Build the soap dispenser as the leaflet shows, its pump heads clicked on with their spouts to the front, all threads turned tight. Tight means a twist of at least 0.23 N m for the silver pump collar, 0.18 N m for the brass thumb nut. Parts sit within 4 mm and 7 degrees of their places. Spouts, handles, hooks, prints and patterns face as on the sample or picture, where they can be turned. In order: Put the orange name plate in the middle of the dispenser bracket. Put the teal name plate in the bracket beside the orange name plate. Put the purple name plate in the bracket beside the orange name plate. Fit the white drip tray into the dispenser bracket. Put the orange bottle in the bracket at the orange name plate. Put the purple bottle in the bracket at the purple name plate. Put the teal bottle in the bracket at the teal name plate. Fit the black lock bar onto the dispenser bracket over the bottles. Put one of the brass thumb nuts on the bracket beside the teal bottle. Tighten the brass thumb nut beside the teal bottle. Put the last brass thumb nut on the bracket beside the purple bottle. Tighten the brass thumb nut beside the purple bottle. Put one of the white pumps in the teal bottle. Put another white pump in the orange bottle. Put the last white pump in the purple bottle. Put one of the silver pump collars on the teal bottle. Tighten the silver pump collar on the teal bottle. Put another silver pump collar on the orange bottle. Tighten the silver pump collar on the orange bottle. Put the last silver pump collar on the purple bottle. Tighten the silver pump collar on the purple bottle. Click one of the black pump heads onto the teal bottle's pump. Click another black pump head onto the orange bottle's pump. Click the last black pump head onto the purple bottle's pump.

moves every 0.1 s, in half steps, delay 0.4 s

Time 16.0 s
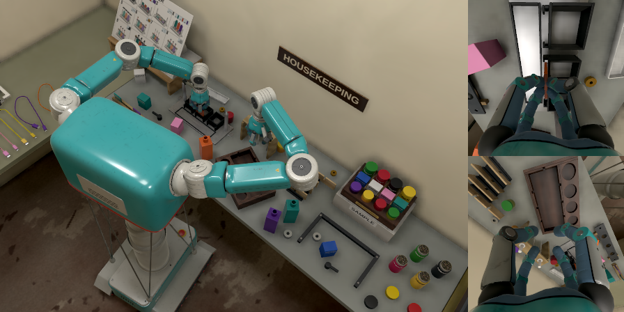C556 R535821486500600499418500557035t500476623i524500623m500524623r476500623e561771418 L477868559497600502494498600004t500508622i509500622m500491623r491500622e410790558

L498508499m502524483
L498510499t501486492m502524483
L498496499m502524483
L498488499m502524483
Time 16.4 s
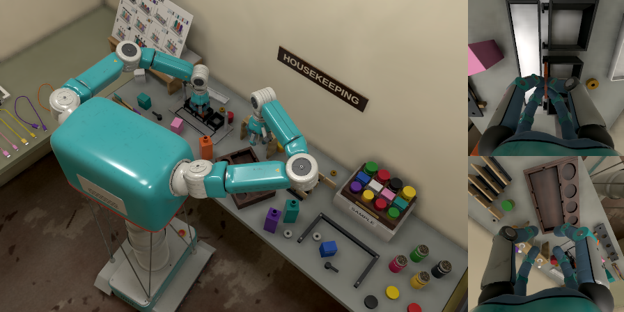C556 R535821486500600499418500557035t500476623i524500623m500524623r476500623e561771418 L477870559498600502494498600003t500508622i509500622m500491623r491500622e410792558

Lm502524483
Lm502524483
L500496500m502524483
Lm502524483
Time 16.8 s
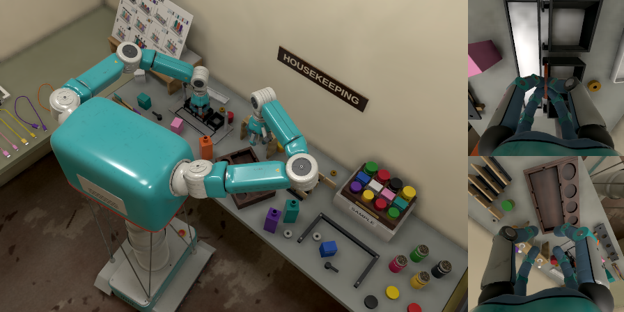C556 R535821486500600499418500557035t500476623i524500623m500524623r476500623e561771418 L477871559497600502494498600004t500508623i509500622m500491623r491500622e410792558

L498498499m502524483
L498502499m502524483
L498508499m502524483
L498510499m502524483
